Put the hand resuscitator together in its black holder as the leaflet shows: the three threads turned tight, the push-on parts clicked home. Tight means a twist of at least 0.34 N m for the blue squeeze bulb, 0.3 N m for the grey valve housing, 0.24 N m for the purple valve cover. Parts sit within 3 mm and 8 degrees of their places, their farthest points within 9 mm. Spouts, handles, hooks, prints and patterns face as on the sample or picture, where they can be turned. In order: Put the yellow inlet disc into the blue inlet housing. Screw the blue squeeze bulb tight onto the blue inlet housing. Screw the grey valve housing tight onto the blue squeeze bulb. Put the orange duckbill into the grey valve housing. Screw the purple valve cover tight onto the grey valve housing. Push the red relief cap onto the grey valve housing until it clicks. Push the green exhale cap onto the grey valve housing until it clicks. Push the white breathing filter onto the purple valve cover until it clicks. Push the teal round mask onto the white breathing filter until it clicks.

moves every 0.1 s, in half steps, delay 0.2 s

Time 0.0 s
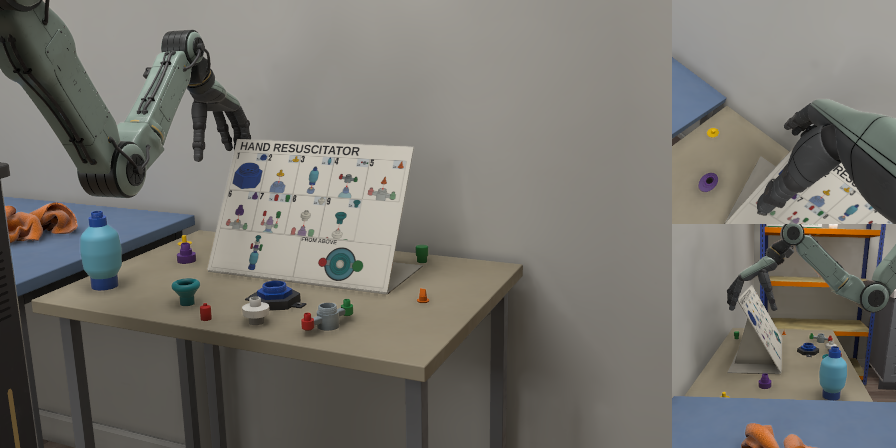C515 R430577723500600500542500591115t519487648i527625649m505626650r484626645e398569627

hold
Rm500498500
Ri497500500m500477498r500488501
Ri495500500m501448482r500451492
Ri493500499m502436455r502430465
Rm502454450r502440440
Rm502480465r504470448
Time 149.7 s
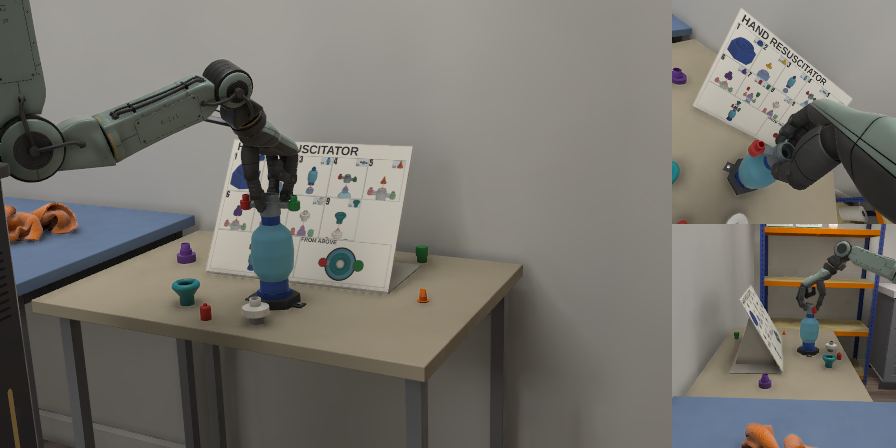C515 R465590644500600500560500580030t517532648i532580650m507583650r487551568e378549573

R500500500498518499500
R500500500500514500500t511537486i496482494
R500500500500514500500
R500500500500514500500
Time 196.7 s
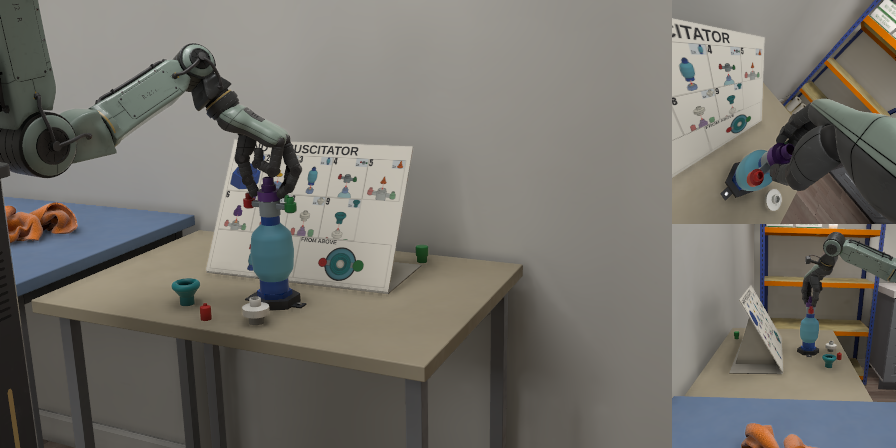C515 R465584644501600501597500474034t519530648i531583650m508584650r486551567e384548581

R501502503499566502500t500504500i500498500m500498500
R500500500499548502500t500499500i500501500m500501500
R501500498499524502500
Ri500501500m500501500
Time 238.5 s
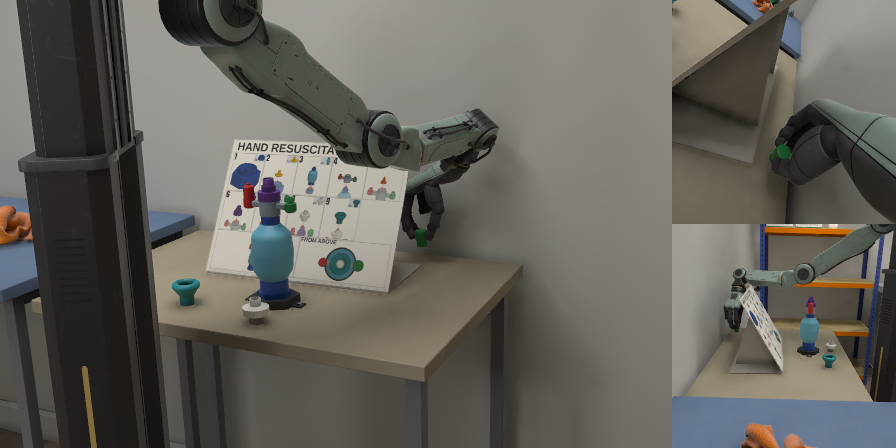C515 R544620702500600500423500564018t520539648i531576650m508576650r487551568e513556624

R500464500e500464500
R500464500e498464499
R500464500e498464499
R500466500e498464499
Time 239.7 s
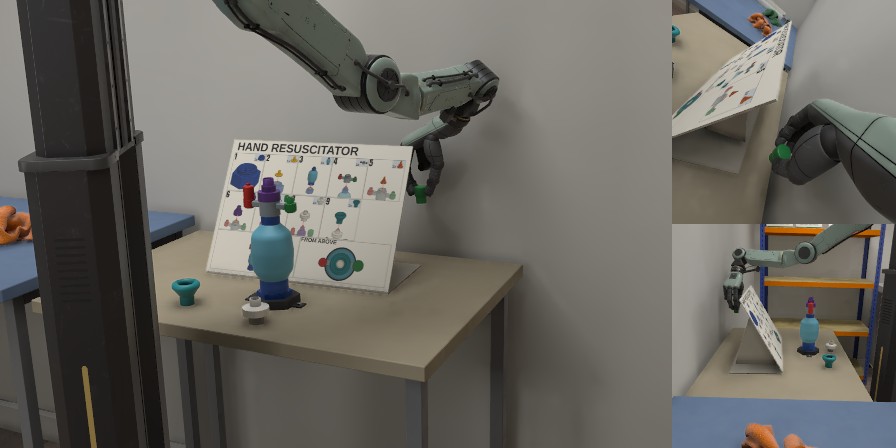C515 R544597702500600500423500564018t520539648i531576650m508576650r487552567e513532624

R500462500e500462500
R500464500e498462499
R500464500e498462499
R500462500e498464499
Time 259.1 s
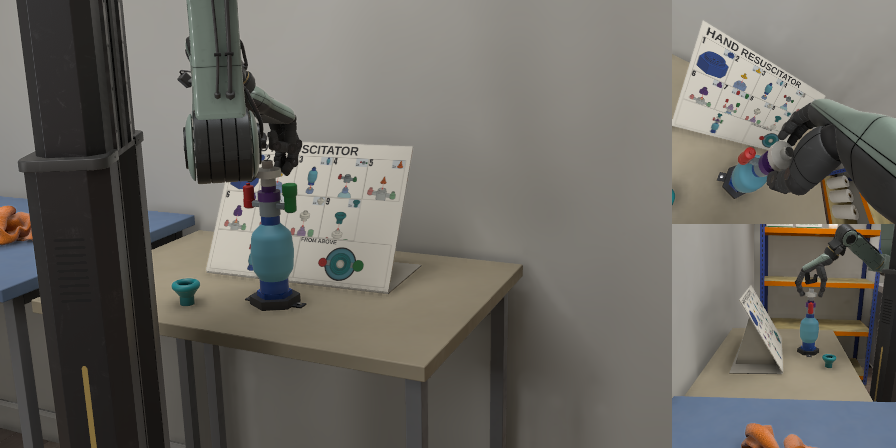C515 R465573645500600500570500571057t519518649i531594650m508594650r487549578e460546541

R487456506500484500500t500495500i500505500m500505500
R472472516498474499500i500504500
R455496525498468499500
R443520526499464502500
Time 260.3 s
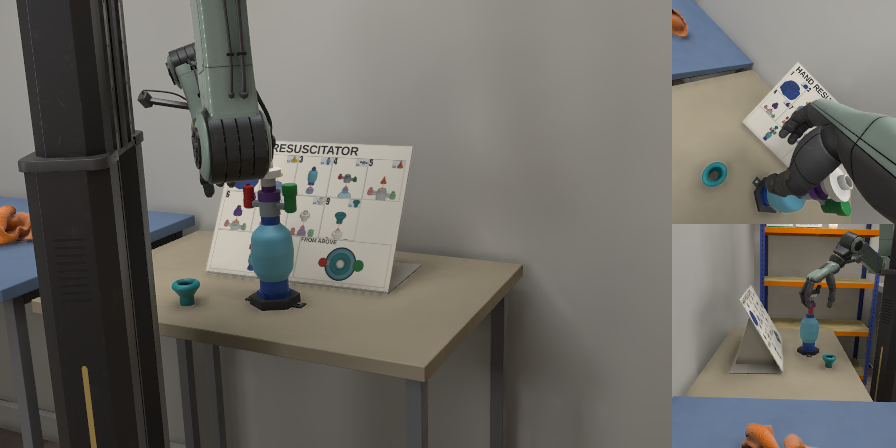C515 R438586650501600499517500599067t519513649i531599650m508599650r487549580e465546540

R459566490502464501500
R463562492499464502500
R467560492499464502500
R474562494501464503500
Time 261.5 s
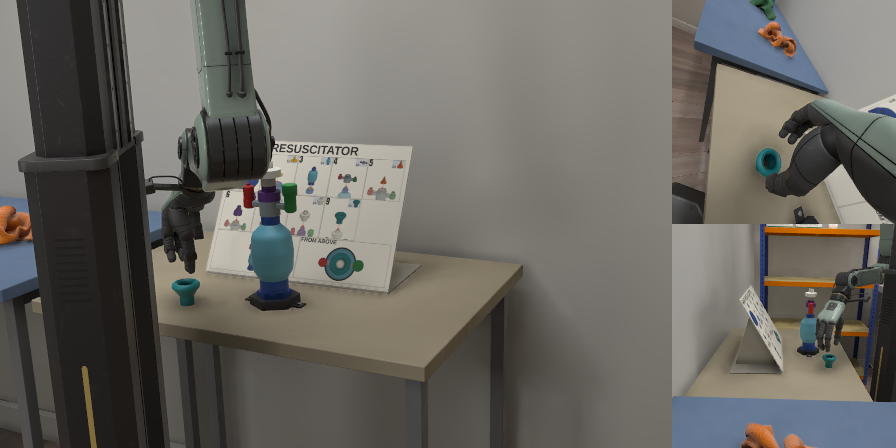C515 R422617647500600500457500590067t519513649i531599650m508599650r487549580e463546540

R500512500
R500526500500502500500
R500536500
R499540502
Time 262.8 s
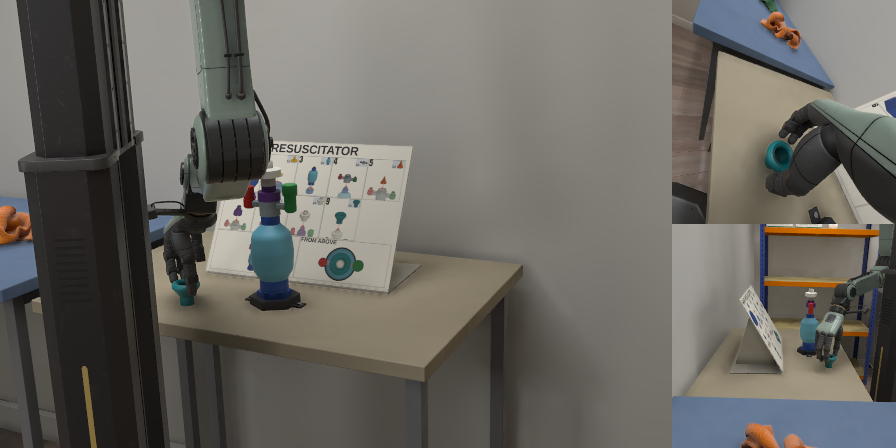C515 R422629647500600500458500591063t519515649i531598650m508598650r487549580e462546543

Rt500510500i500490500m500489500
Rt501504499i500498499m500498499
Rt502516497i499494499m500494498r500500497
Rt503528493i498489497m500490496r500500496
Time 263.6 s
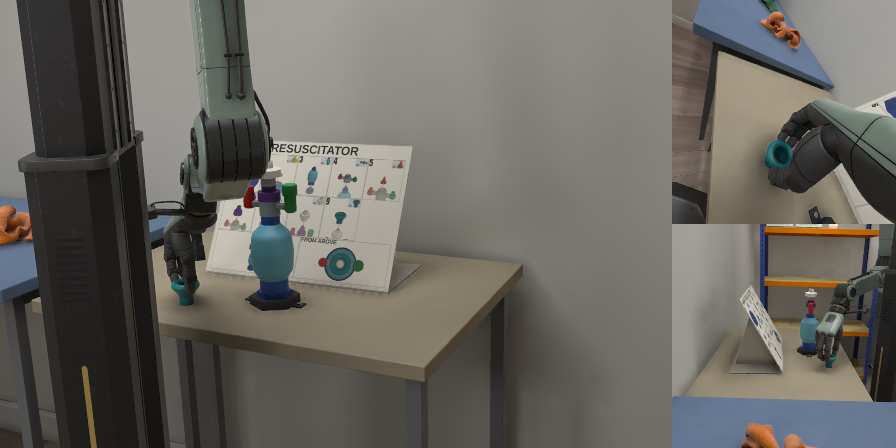C515 R422629647500600500458500591046t520524648i531590650m508590649r487549575e462546543

Rr500500497
R501498498r500501497
R501482498
R502460501r500501497
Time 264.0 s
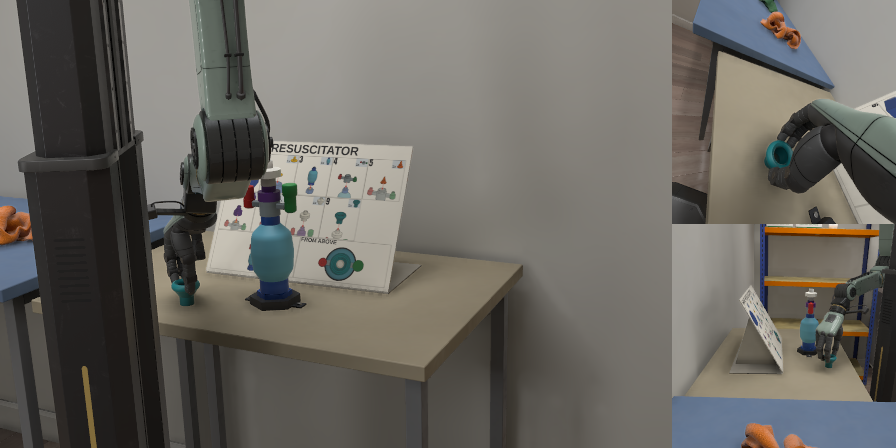C515 R422629647500600500458500591046t519524649i531589650m508589650r487549572e462546542

R507436500
R517416499
R530404497r500501498
R538402495
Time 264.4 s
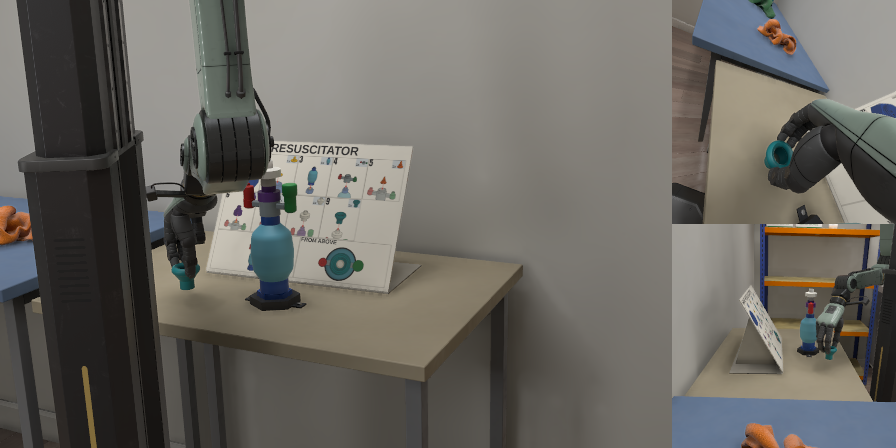C515 R424615647500600500458500591046t519523649i531589650m508589650r487550569e463545539

R543404498499498502500
R544406500
R543406502498498499500
R540408503
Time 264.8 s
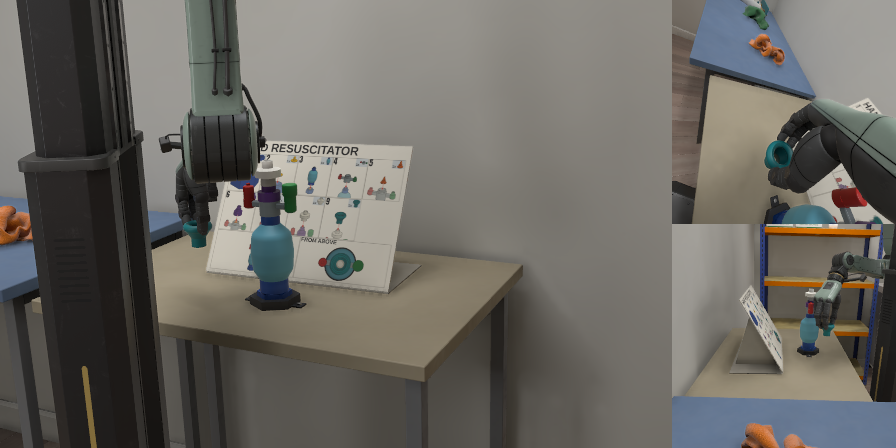C515 R434591646499600500457499590046t519523649i531589650m508589650r487551567e459545535

R537412504
R536416505498498499500
R538418506
R541420506
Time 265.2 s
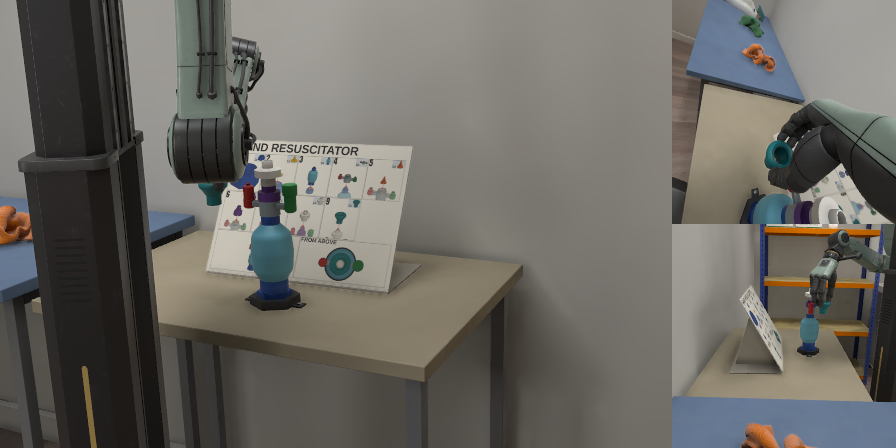C515 R442572646499600500456499590046t519523649i531589650m508589650r487551567e455546540

R550424502
R559428498498498499500
R567440493
R574458488498502499500
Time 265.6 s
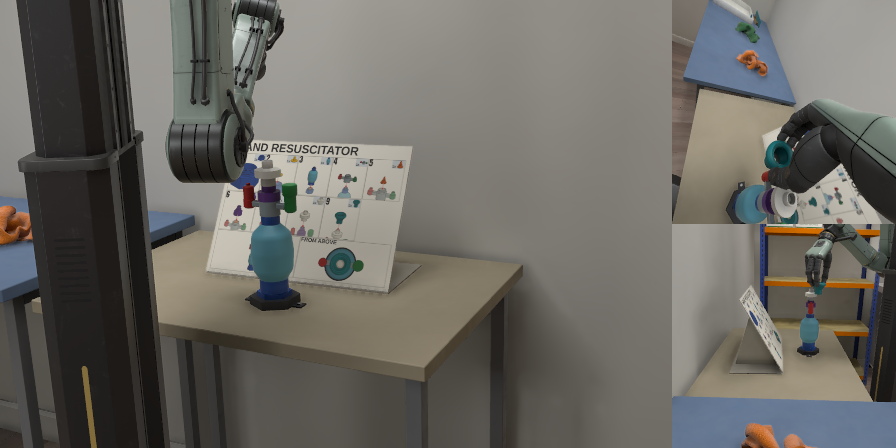C515 R452557646499600500455499589046t519523649i531589650m508589650r487551567e453548552

R563490488498504499500
R543518490498506499500
R522522494
hold
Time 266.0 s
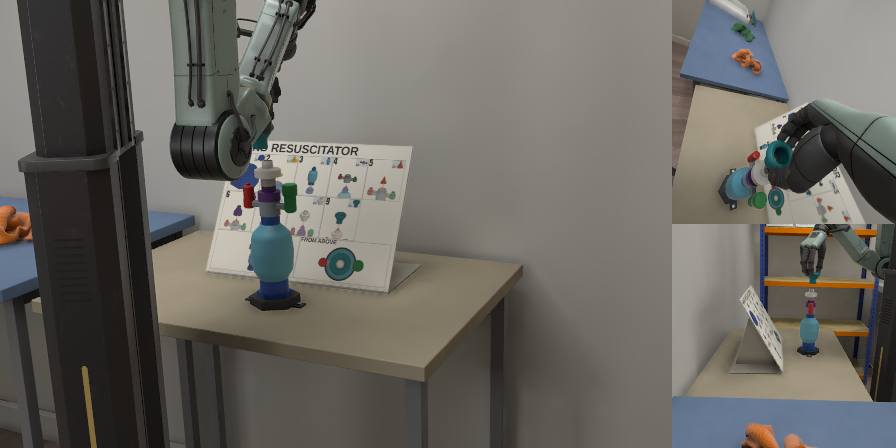C515 R465555644499600500458500591046t519523649i531589650m508589650r487551567e453549557

hold
hold
hold
hold
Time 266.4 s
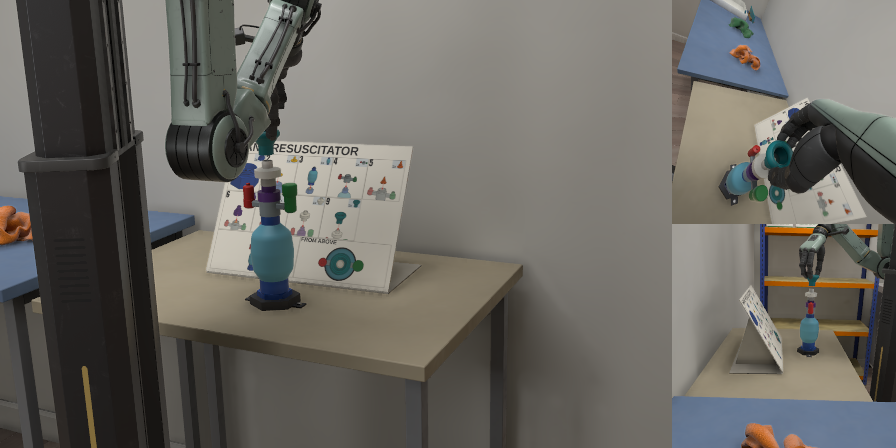C515 R466555644500600500458500591046t519523649i531589650m508589650r487551567e452548557

R500502500
R500506500
R502510501497500501500
R501510503
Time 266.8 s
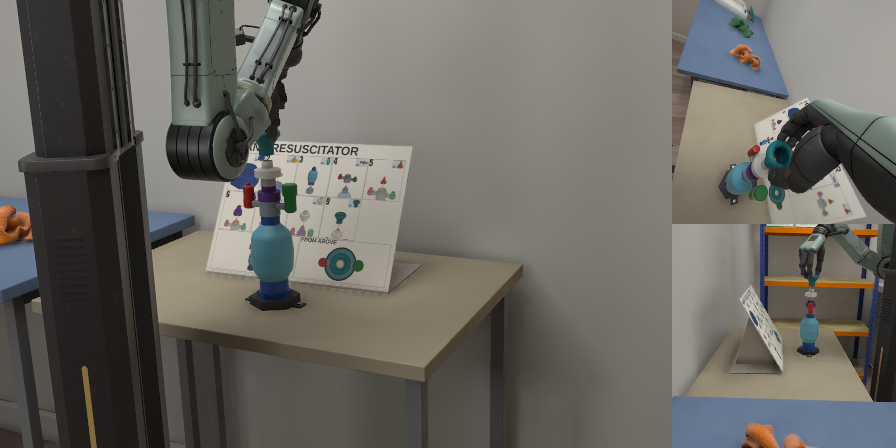C515 R466556644500600500458500591046t519523649i531589650m508589650r487551567e452548556

R501510503497500501500
R500510500
R500510500498500499500
R500510500
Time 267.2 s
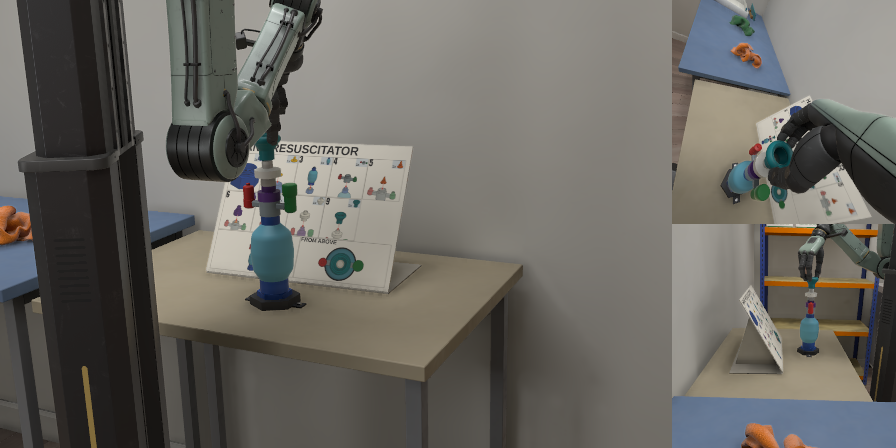C515 R466558644499600498458502591046t519523649i531589650m508589650r487551567e452548556

R500510500t501532492i499484497r500501500
R500510500
R500512500
R500510500
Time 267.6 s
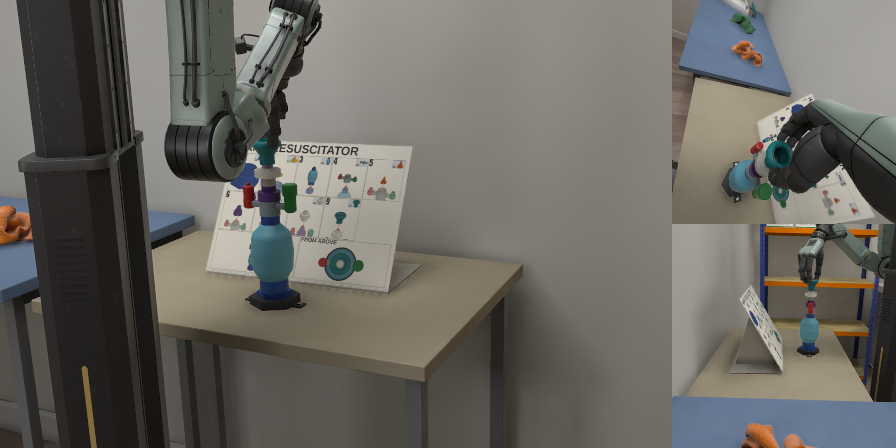C515 R466561644500600497458503591046t518524649i531589650m508589650r487552567e452548555

R500508500
R501512498
R501516498500500500500
R500518500t504532492
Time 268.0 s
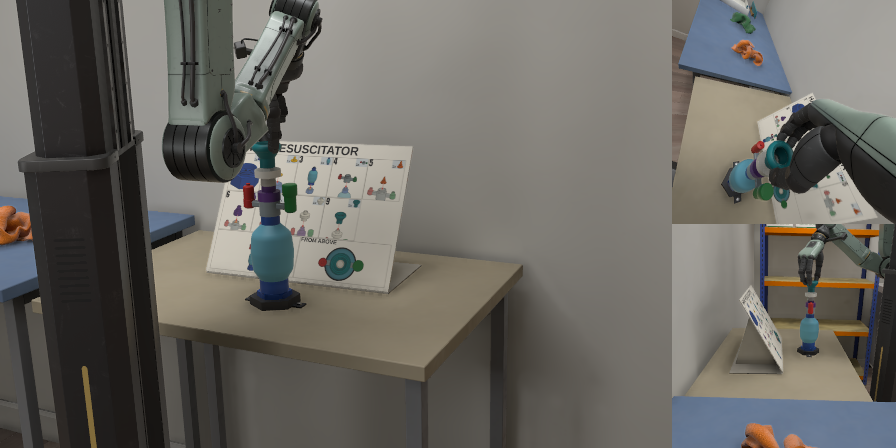C515 R466562644500600498458502591046t518523649i531589650m508589650r487552567e451548554

R502522501
R503526499
R503528499
R501530498
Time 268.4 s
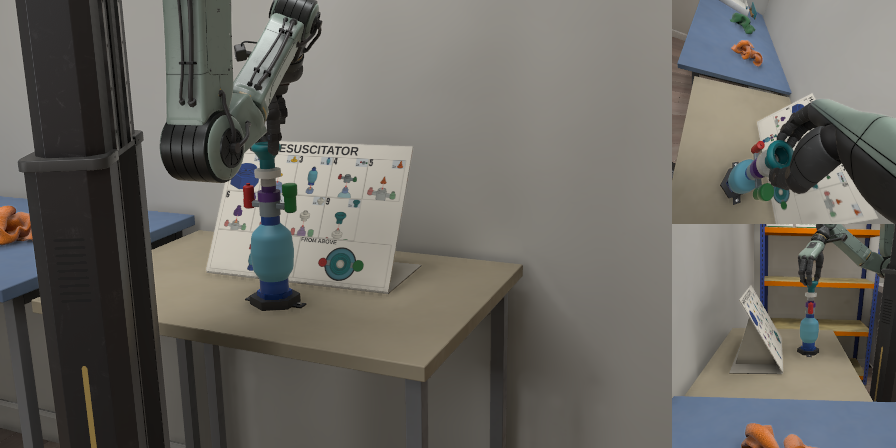C515 R466563644500600499457501590046t518523649i532588650m508589649r487552567e451548553

R501530498
Rt504528492i497482496m499485496
Rt502517495i498485497
Rt502511498i498488498m500493499
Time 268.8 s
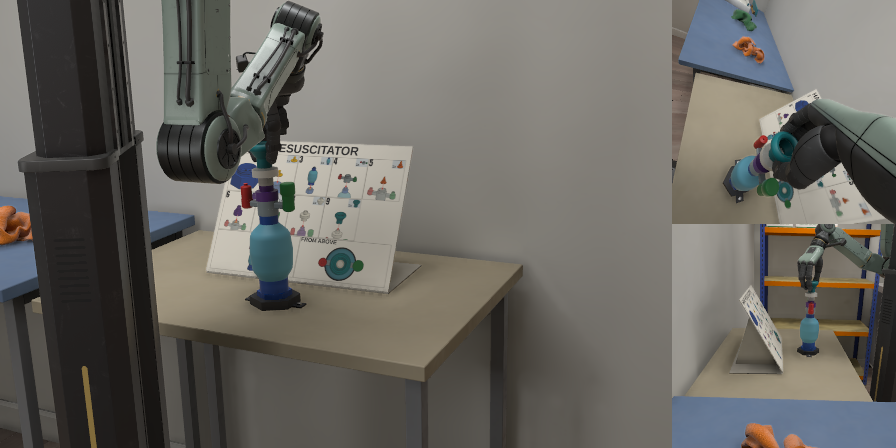C515 R466567644500600497457502590026t519537646i531584649m508580648r487552567e450548551

Rt501508498i499490498m500497499
Rt501505499i499494499m500499499
Rt500503500i500498500m500499500
R500496500t500501500i500501500m500500499
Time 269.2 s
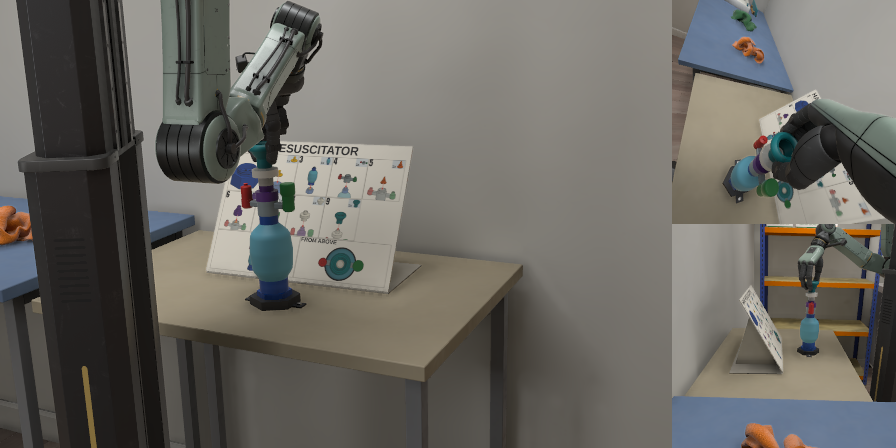C515 R466567644500600497458502591029t518534647i531584650m507579648r487552567e450548551

Rm500501500
Rt500501499i500501500
Rm500501500
Rt500498500i499503500m500503500
R500496500t501499500i499500500r500499502
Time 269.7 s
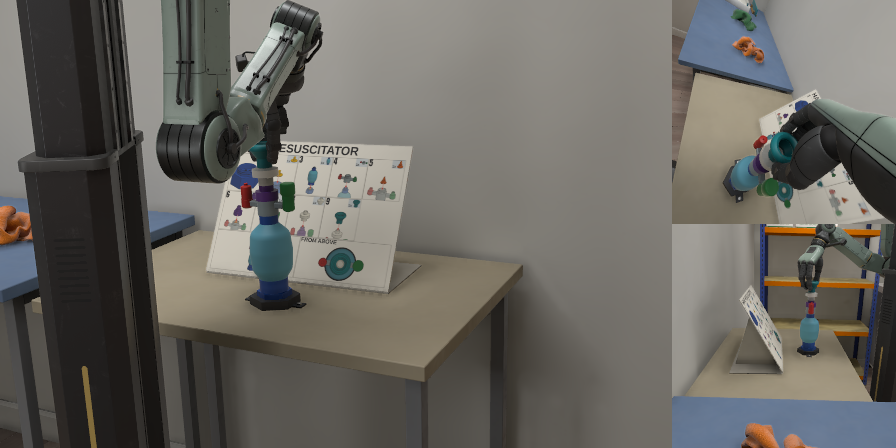C515 R466567644500600497458502591032t518533647i532587650m507581649r487552567e450548551

R500476500t501495500i499503500m500505500
R500450500t501489501i500507500m500509501r500498506
R517434503500508500500t501484501i499511500m501514501r500498507
R539430505500518500500t501481500i499514499m501517500r500498508
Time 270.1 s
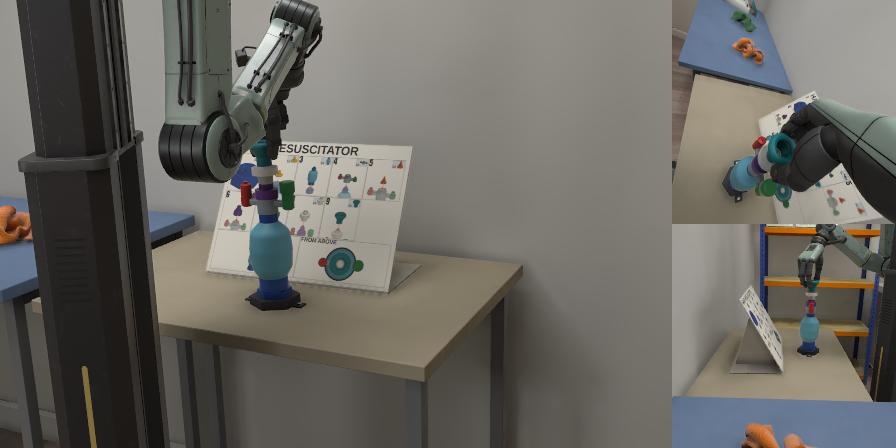C515 R466562644500600498458502591045t519526648i531592650m507588649r487550570e451548554

R560446505502526501500t501485500i500512499r500499506
R573468506502534501500t500490500i500509500m500509500
R579480505501536498500t500493500i501507500m500507500r500500502
R579484505501536498500t499492500i500508500m500509500
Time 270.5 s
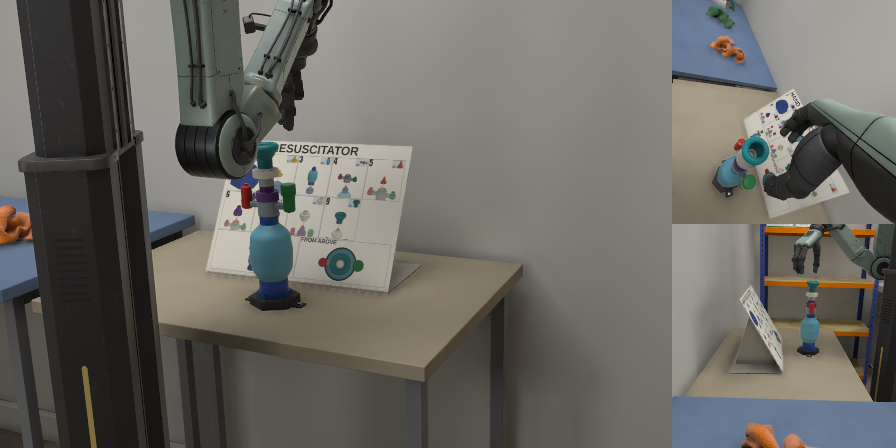C515 R478550645499600499476501597080t520507648i530607649m508605649r487548579e456549563

R564488505501530498500t500492500i500508500m500509500
R548492505501522498500i500504500
R526496504501512498500
R509500501
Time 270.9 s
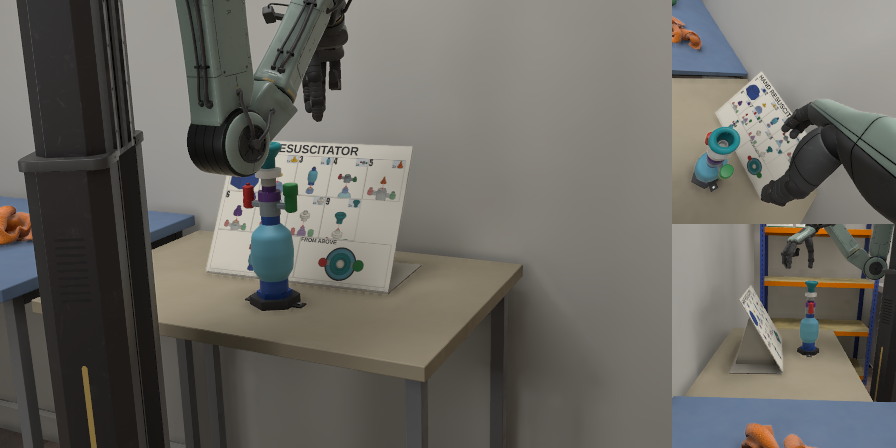C515 R493547647499600501499499600100t520497648i531616650m508616649r487548579e459549568

hold
hold
hold
hold
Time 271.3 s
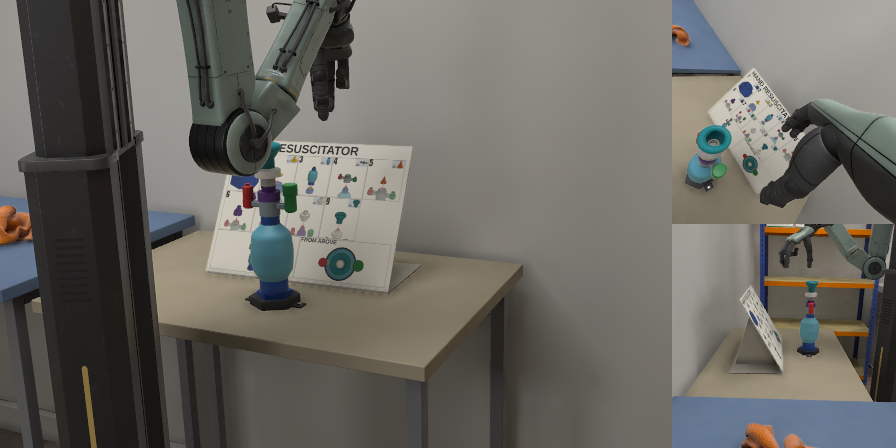C515 R493547647500600501500499600100t520497648i531616650m508616649r487548579e459549568

hold
hold
hold
hold
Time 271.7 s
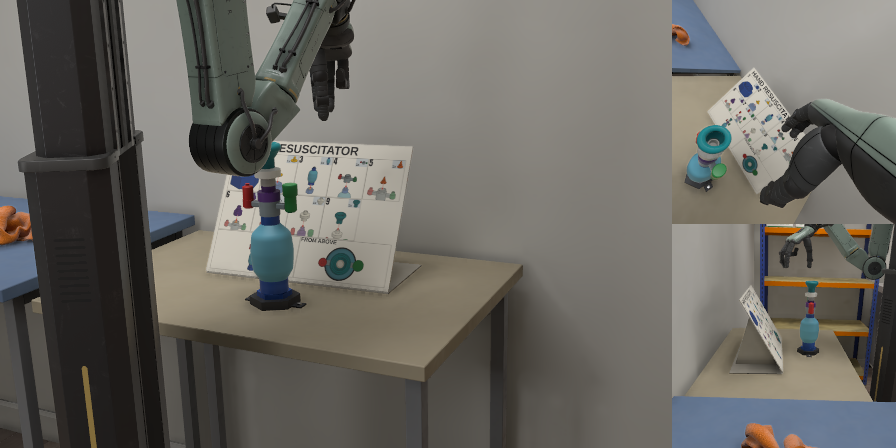C515 R493547647500600501500499600100t520497648i531616650m508616649r487548579e459549568

hold
hold
hold
hold
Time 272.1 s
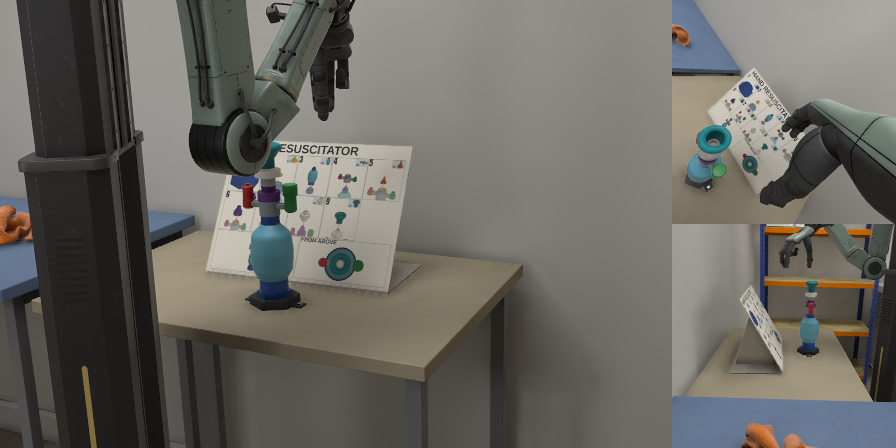C515 R493547647500600501500499600100t520497648i531616650m508616649r487548579e459549568

done
